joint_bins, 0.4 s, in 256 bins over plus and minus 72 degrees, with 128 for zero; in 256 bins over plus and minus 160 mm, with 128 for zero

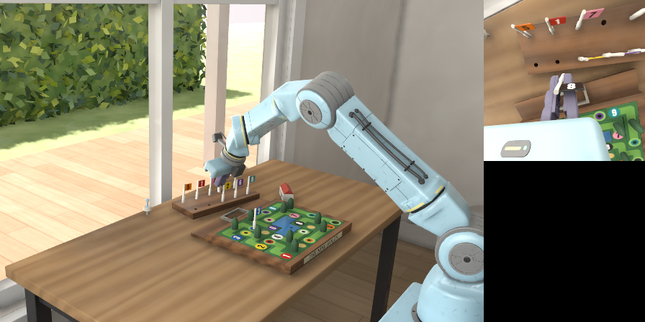R joints -13 47 -32 82 30 38 144, 741 -68 877, 46 -9 -89, -13 -99 3, 6. Torso joints 424. Base. Camera -131 1047 1407, 56 -77 -31, -80 -60 5

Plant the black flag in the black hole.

128 109 130 165 129 101 121 16 129 128 128 128
